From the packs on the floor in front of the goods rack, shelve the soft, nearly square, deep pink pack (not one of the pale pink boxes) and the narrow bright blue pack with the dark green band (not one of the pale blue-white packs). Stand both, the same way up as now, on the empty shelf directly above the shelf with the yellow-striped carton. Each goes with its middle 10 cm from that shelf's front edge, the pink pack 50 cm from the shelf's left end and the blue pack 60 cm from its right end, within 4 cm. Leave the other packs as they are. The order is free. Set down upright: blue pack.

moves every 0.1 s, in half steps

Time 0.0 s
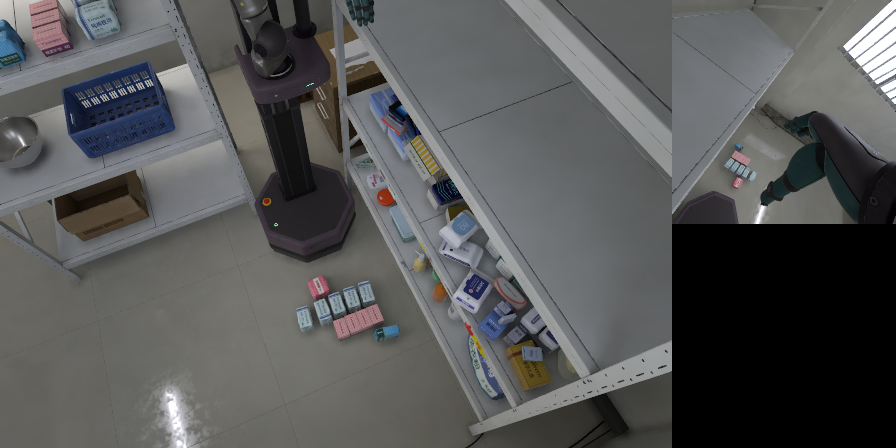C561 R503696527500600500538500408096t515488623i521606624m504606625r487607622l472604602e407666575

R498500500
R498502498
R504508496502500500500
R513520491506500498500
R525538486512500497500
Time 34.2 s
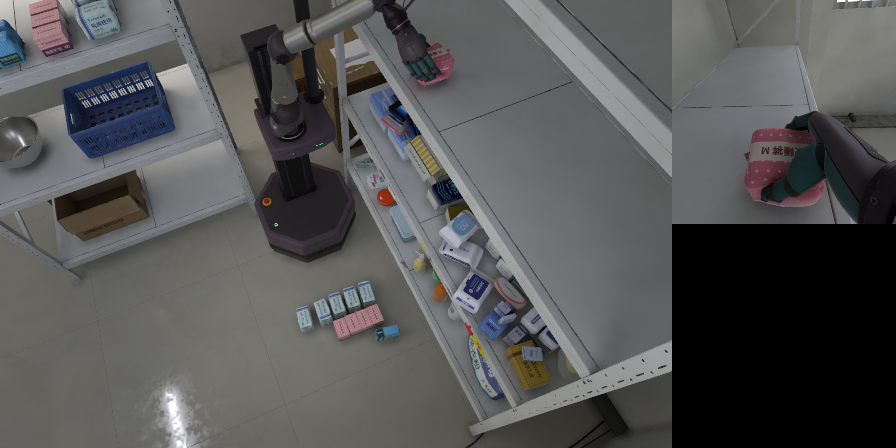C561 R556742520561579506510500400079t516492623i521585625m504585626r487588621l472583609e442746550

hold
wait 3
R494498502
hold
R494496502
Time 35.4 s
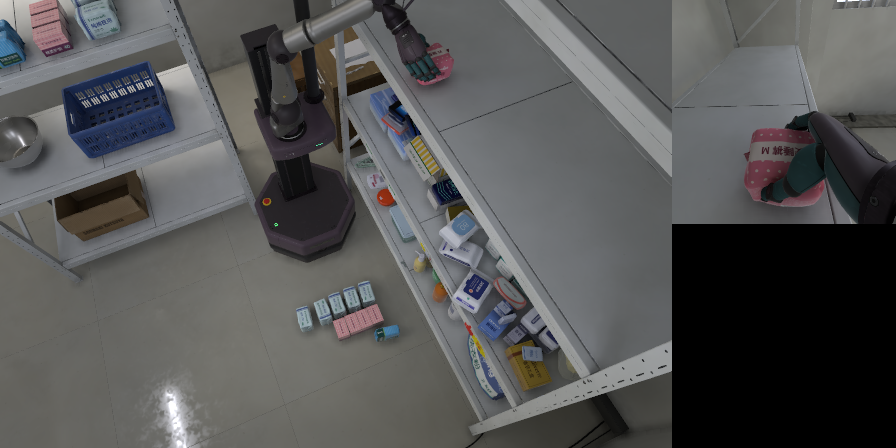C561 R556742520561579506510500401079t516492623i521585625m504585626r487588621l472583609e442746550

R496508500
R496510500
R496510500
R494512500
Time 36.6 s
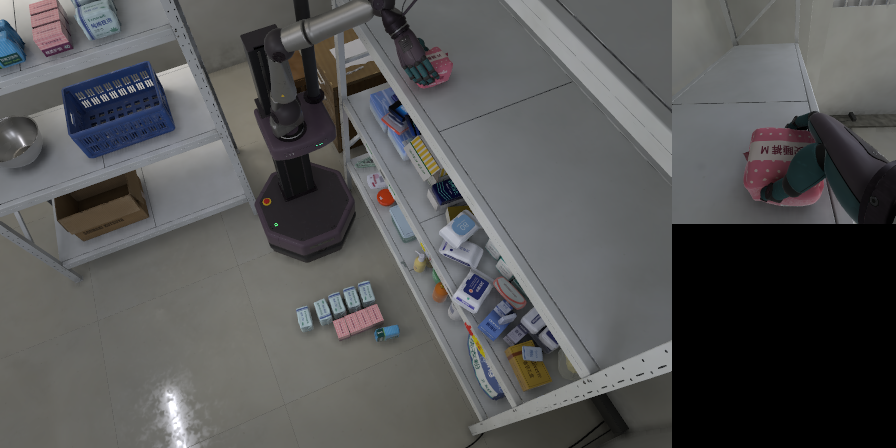C561 R556746520561579506510500400079t517492623i521585625m504585626r488588621l472583609e440745551

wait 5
Rt498505501i501500500m500499499r500501500l500499500
Rt498499499i500510499m500509499r500509500l500509498
Rt498490497i500524496m500520498r500520497l501518495
R498500500t498487494i500529493m500525496r500520496l499527489
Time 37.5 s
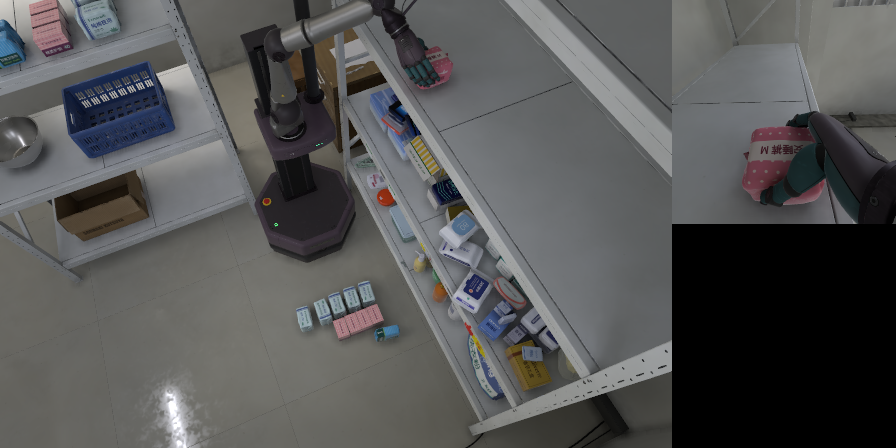C561 R556746520561579506510500400096t516486622i521601623m504599625r488602620l472596606e440745551

Rt499487494m500520495r500518495l501520490
Rt499491495m500514495r500512496l500512493
Rt500495496l500505496
Rm500503499
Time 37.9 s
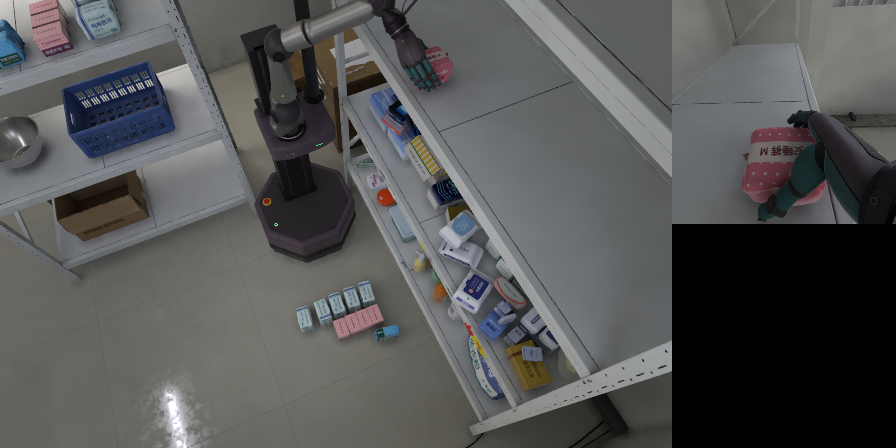C561 R556746520561579506510500400096t515474615i521616618m504617619r487617616l472612597e440745551

Rt501499499
Rt500501500
hold
Rt500501501
Rt501501501
Rt502500500
R494490500
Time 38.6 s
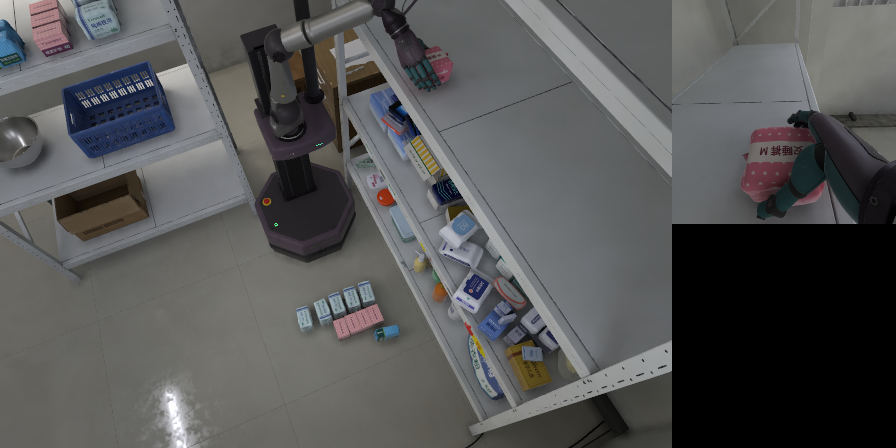C561 R556746520561579506510500400096t517476616i521616618m504617619r487617615l472613596e440745551

R488466499t499501501
R478436496
R467412490500502498500
R456406473500506498500t499501501
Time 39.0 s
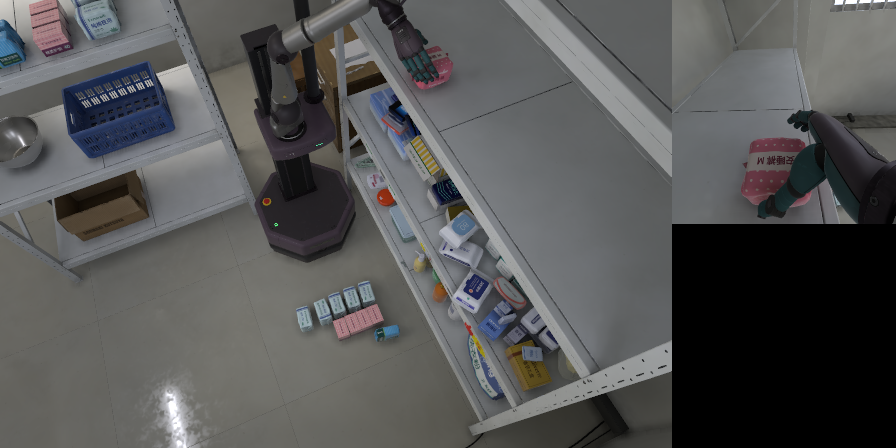C561 R552735519562579506509500400096t516477617i521616618m504617619r487617615l472613596e442746550

R444426448500514500500
R435454423500520500500
R431478407500526500500
R429490399500528500500
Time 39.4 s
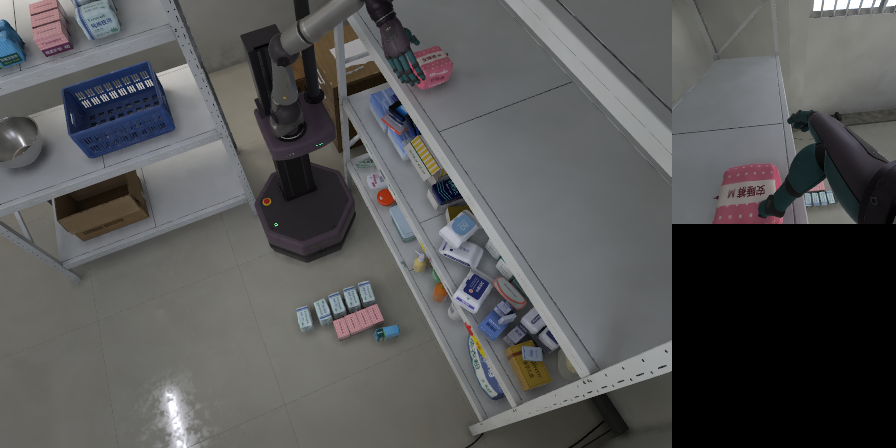C561 R542727505562579499497501400096t515477617i521616618m504617619r488617615l472613596e443746548

R431496399500528500500
R431500397500528500500
R431500397500528500500
R431500397500528500500
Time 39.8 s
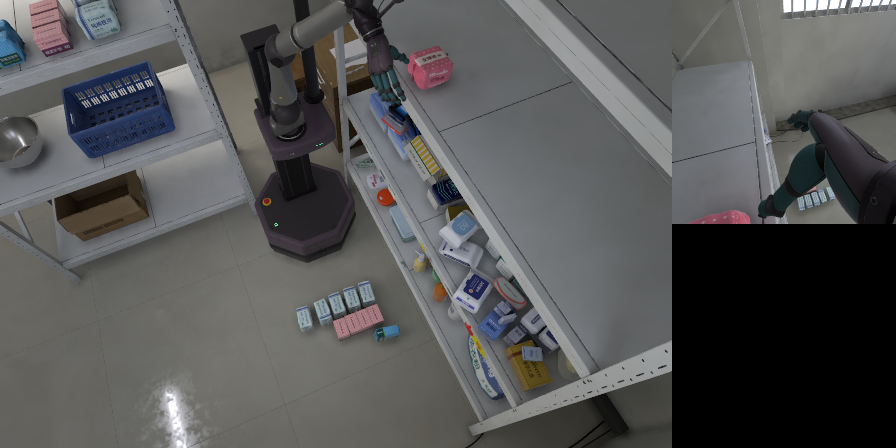C561 R531727487561579489481501402096t515477617i521616618m504617619r488617615l472613596e440746546

R431500397500528500500
R431500399498528500500
R433500403498526500500
R438500409500524500500
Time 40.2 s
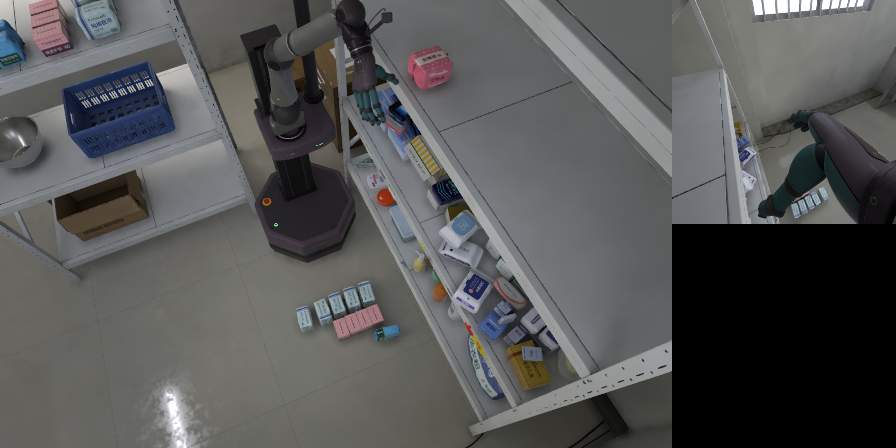C561 R519727469558578479466501406096t515477617i521616618m504617619r487617615l472613596e440747543

R447498422500522500500
R458500439500518500500
R475500464
hold
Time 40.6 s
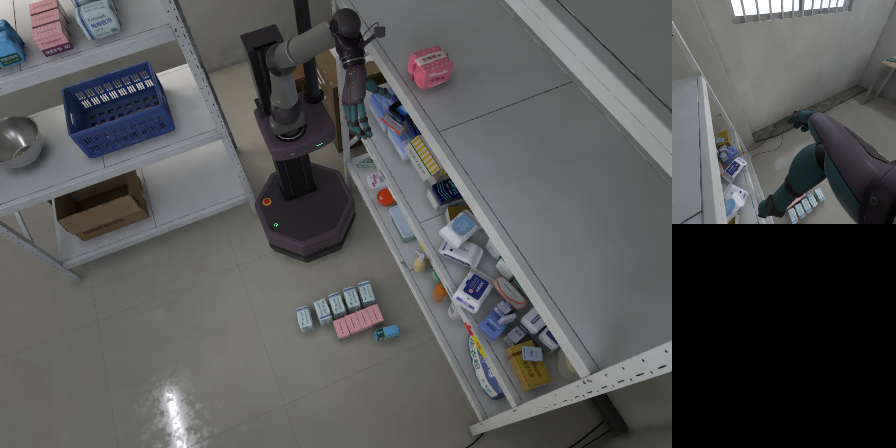C561 R513728459556579474457501410096t515477617i521616618m504617619r488617615l472613596e442748538

hold
R496498502
R496498502
hold
R498504496500502500500
R503514484500504502500
R509530465500508502500
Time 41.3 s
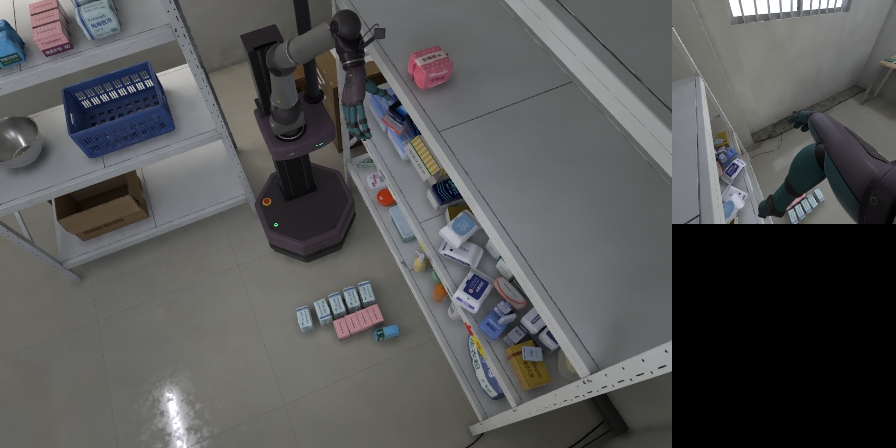C561 R513728458556579473456501410096t515477617i521616618m504617619r488617615l472613596e442748538

R516548445500510502500
R521570425500514502500
R529590410500516504500
R533612398500518504500
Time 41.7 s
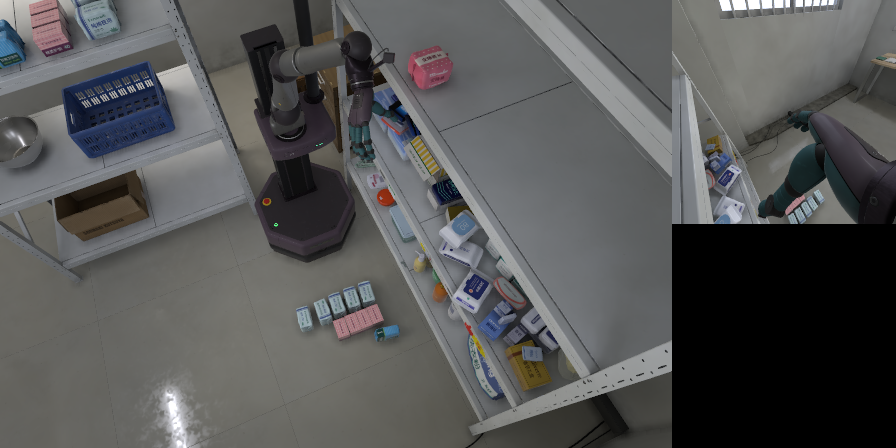C561 R517739446552580470450500414096t515477617i521616618m504617619r488617615l472613596e445751532

R538634388500518506500
R539656382498518506500e529540430
R541680381497516508500e532550422
R543704383495512508500e530558418
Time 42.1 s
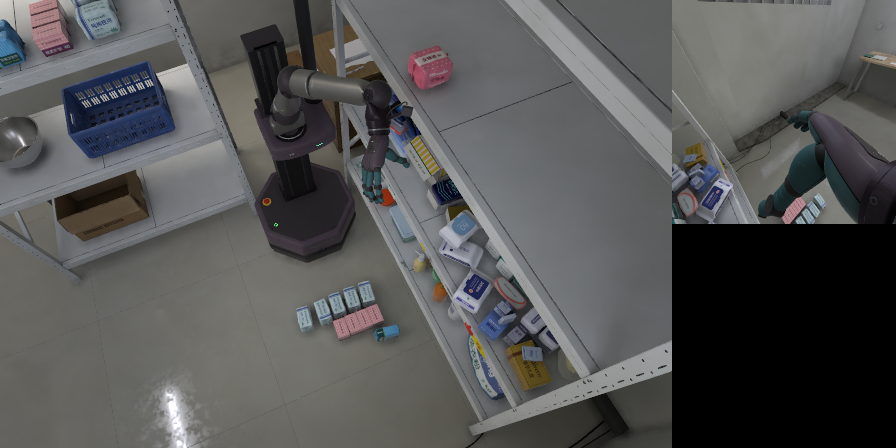C561 R523765426545582464441497419096t515477617i521616618m504617619r488617615l472613596e450757521

R548728391495508508500e534566416
R549750405497504508500e534576416
R550770425500498506500e536586414
R548790447502492504500e534596416
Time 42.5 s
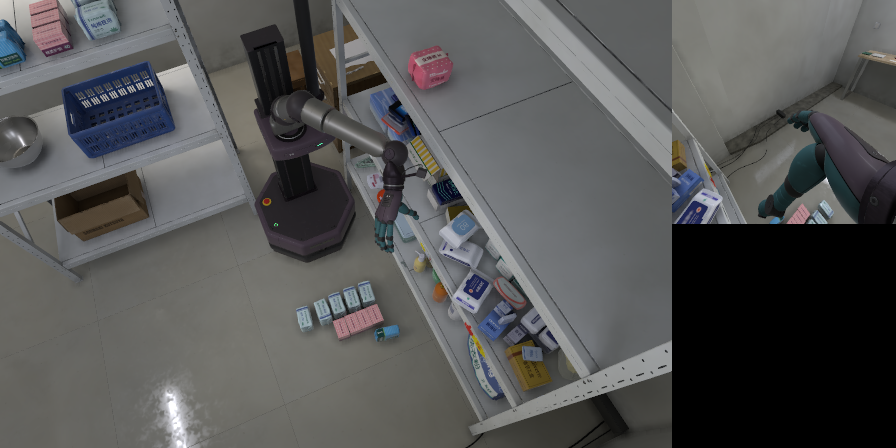C561 R532806408540583462439493421096t515477617i521616618m504617619r488617615l472613596e456770506

R546806471504486500500e530604420
R541812491508480497500e524612424
R530804500513470491500
R516768497513462485500
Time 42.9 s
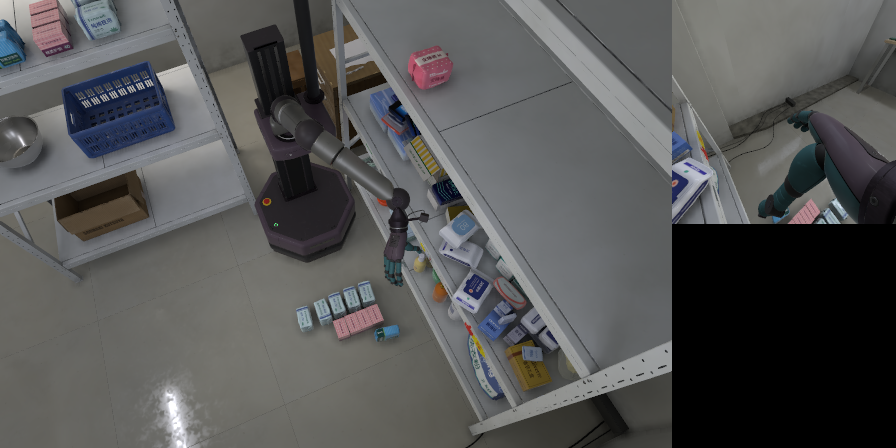C561 R540859404544585470448497415096t515477617i521616618m504617619r488617615l472613596e461788493

R497718484511456481500e482602441
R484666475508456478500e472590450
R472628472504456478500e469576460
R466604473502458478500e463574463
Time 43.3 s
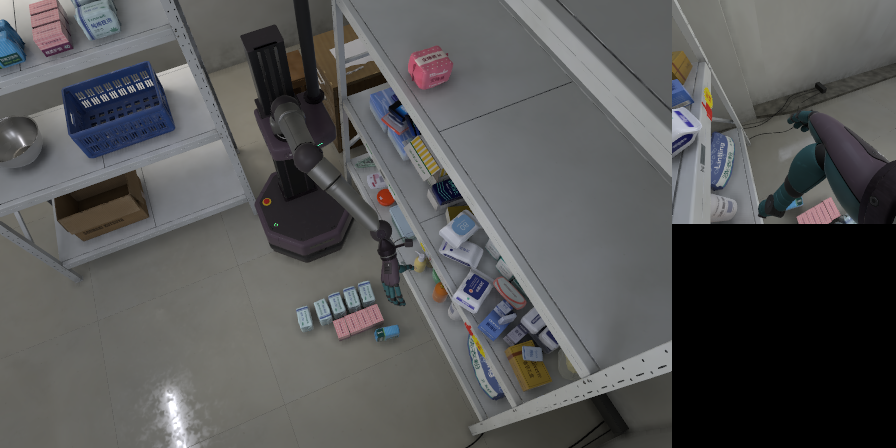C561 R540893402559580488471507404096t515477617i521616618m504617619r488617615l472613596e457804483

R460586477498460478500e462570467
R457574485496462478500e460566471
R456564495494464477500e464560477
R454556501494466477500e467556482
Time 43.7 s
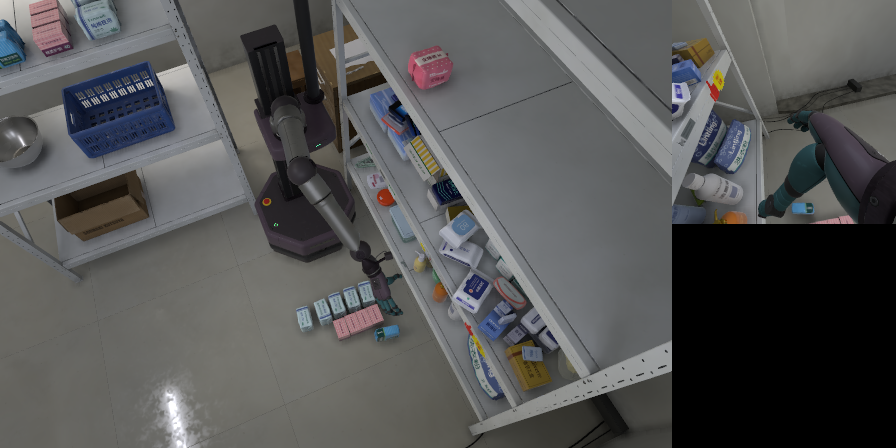C561 R534907400569572503495508400096t515477617i521616618m504617619r488617615l472613596e450815479

R453550507493470479500
R457544513495472482500
R459538517495476482500
R465530519495478484500e476538494
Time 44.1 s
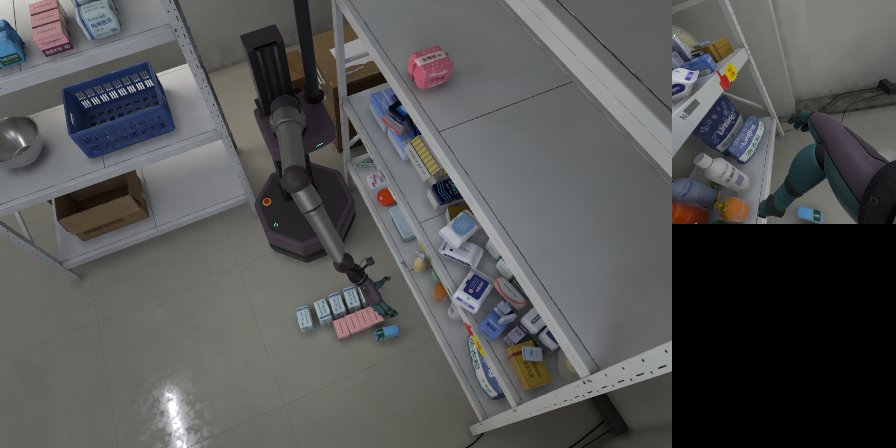C561 R527915402576564513513504401096t515477617i521616618m504617619r488617615l472613596e444824476

R467524518495482486500
R473518516497486490500
R479512515499490492500
R485508511498492494500
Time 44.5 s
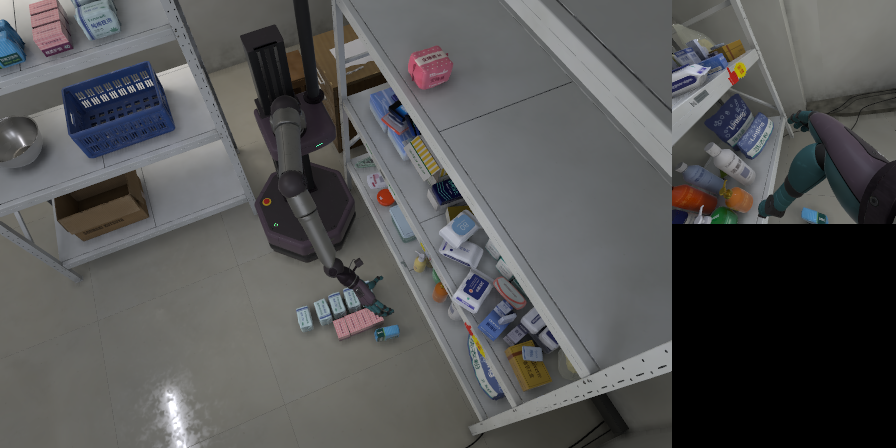C561 R522919405579559519523501403096t515477617i521616618m504617619r488617615l472613596e441828475

hold
hold
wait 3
R500500502
R502500502
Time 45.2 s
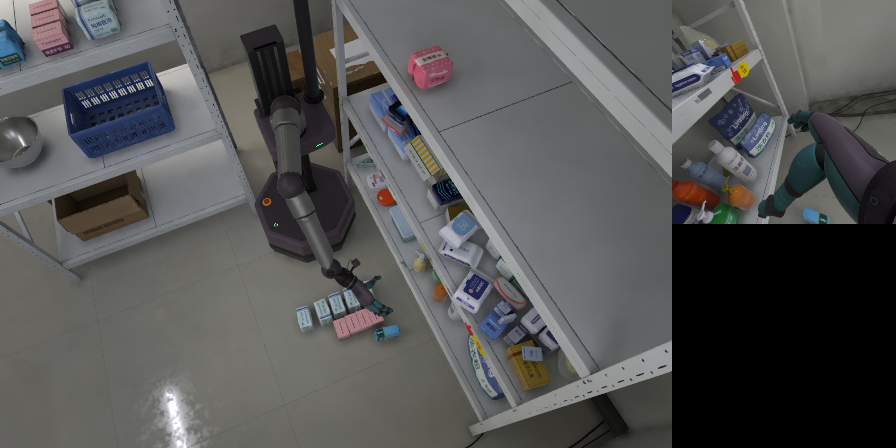C561 R521919406579558520525500403096t515477617i521616618m504617619r488617615l472613596e440830475

hold
hold
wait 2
R498502502
R498512502e508514501
